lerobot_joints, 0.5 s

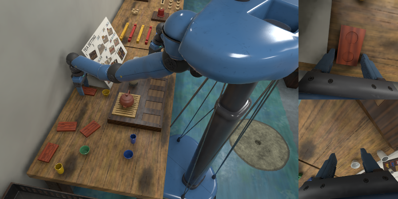R joints -7 12 112 0 -114 7, 512 -161 118, 18 3 -98, 0 100 3, 64. L joints 11 45 39 3 -91 24, 644 312 19, -10 -7 -99, -57 82 0, 69. Torso joints 653. Base. Camera -265 762 985, 44 -52 -73, -71 -70 8
{"right_j1.pos": -7.1, "right_j2.pos": 12.0, "right_j3.pos": 112.3, "right_j4.pos": 0.2, "right_j5.pos": -113.8, "right_j6.pos": 7.1, "right_grip.pos": 68, "left_j1.pos": 10.8, "left_j2.pos": 45.5, "left_j3.pos": 38.9, "left_j4.pos": 2.8, "left_j5.pos": -90.8, "left_j6.pos": 23.8, "left_grip.pos": 73, "t1.pos": 652.6, "forward.pos": 0.0, "left.pos": 0.0, "turn_left.pos": 0.0}

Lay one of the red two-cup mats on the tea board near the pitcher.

{"right_j1.pos": -7.1, "right_j2.pos": 12.0, "right_j3.pos": 112.2, "right_j4.pos": 0.2, "right_j5.pos": -113.8, "right_j6.pos": 7.1, "right_grip.pos": 68, "left_j1.pos": 10.8, "left_j2.pos": 45.8, "left_j3.pos": 38.0, "left_j4.pos": 2.9, "left_j5.pos": -90.4, "left_j6.pos": 23.8, "left_grip.pos": 51, "t1.pos": 652.6, "forward.pos": 0.1, "left.pos": 0.0, "turn_left.pos": 0.0}
